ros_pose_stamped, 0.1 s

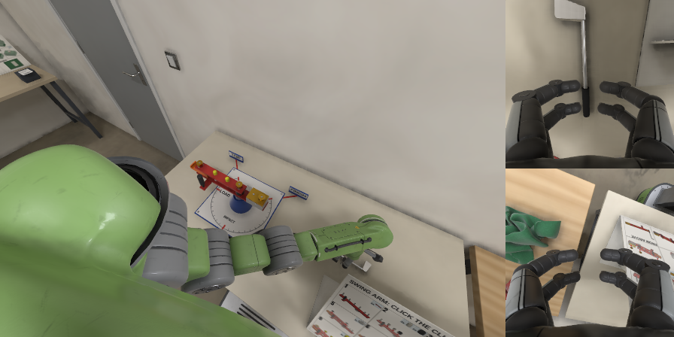R 227 -645 195, 0 0 -100, -31 95 0, 28, tips 18 -22 130, 18 22 130, -18 22 130, -18 -22 130. L 435 -175 53, 0 0 -100, -99 13 0, 24, tips 18 20 130, 18 -20 131, -18 -20 131, -18 20 131. Base. Camera 97 35 847, 52 31 -79, 51 -86 0
right_pose: {position: {x: 0.2268, y: -0.6447, z: 0.1949}, orientation: {x: -0.159, y: 0.987, z: 0.001, w: 0.001}}
right_gripper: {position: 0.0282}
right_thumb: {thumb_x: 0.0184, thumb_y: -0.0223, thumb_z: 0.1303}
right_index: {index_x: 0.0184, index_y: 0.0219, index_z: 0.1304}
right_middle: {middle_x: -0.0184, middle_y: 0.0216, middle_z: 0.1303}
right_ring: {ring_x: -0.0184, ring_y: -0.0221, ring_z: 0.1304}
left_pose: {position: {x: 0.4349, y: -0.1747, z: 0.0531}, orientation: {x: -0.660, y: 0.751, z: 0.001, w: 0.000}}
left_gripper: {position: 0.0242}
left_thumb: {thumb_x: 0.0181, thumb_y: 0.0199, thumb_z: 0.1301}
left_index: {index_x: 0.0184, index_y: -0.0203, index_z: 0.1308}
left_middle: {middle_x: -0.0184, middle_y: -0.0197, middle_z: 0.1307}
left_ring: {ring_x: -0.0184, ring_y: 0.0198, ring_z: 0.1305}
base: {forward: 0.0000, left: 0.0000, turn_left: 0.000}

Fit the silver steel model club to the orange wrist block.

right_pose: {position: {x: 0.2270, y: -0.6449, z: 0.1948}, orientation: {x: -0.159, y: 0.987, z: 0.001, w: 0.001}}
right_gripper: {position: 0.0284}
right_index: {index_x: 0.0184, index_y: 0.0225, index_z: 0.1305}
right_middle: {middle_x: -0.0184, middle_y: 0.0216, middle_z: 0.1308}
right_ring: {ring_x: -0.0184, ring_y: -0.0224, ring_z: 0.1308}
left_pose: {position: {x: 0.4428, y: -0.1718, z: 0.0313}, orientation: {x: -0.673, y: 0.739, z: -0.002, w: -0.001}}
left_gripper: {position: 0.0241}
left_index: {index_x: 0.0184, index_y: -0.0202, index_z: 0.1309}
left_middle: {middle_x: -0.0184, middle_y: -0.0198, middle_z: 0.1306}
left_ring: {ring_x: -0.0184, ring_y: 0.0199, ring_z: 0.1304}
base: {forward: 0.0000, left: 0.0002, turn_left: 0.000}
